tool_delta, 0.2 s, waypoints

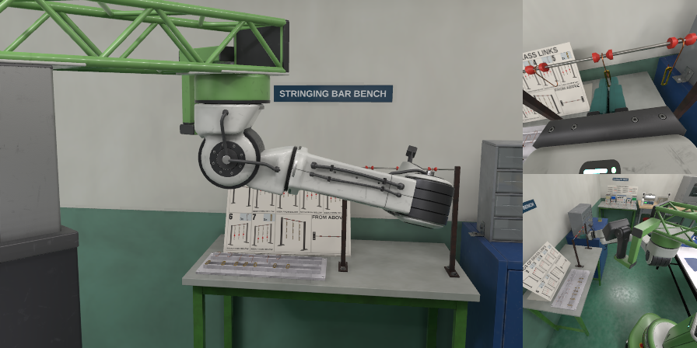R 408 261 1531, 14 25 96, 99 0 -15, 7. Base. Camera 1337, 0 14 99, 100 0 0

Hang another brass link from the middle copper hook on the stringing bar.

R495500501500500500493 B500500500
